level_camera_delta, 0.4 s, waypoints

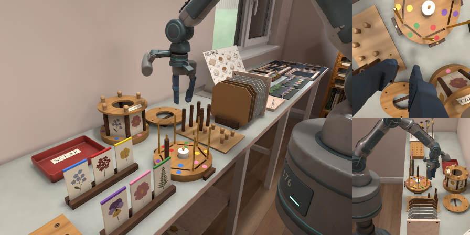R 13 317 825, 0 100 -1, -99 0 -16, 27. Base. Camera 496, 1 43 90, 100 -2 0

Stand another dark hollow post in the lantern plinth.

R515540569501500500500 B500500500
